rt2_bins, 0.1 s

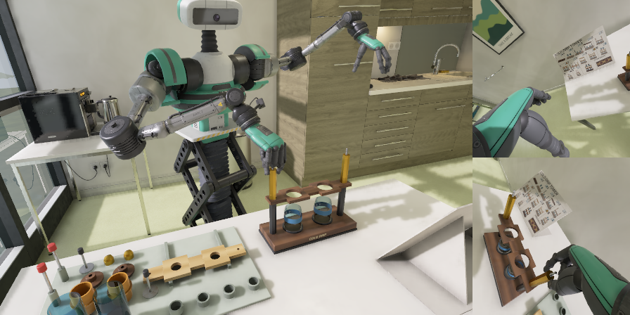R 473 -113 988, 2 0 -100, 97 26 2, 0, tips 4 37 124, 26 58 126, 6 45 70, -10 42 62, -21 41 56. L 410 489 1205, 0 0 -100, -100 1 0, 96, tips 15 12 123, 21 -106 124, 4 -106 125, -13 -107 122, -28 -104 102. Base. Camera 952 -597 1309, -74 55 -38, 62 79 -5

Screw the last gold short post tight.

0 128 128 128 128 128 128 255 128 129 127 128 128 128 128 128 128 128 128 128 128 128 128 128 128 128 128 128 128 0 128 128 128 128 128 128 128 128 128 128 128 128 128 128 128 128 128 128
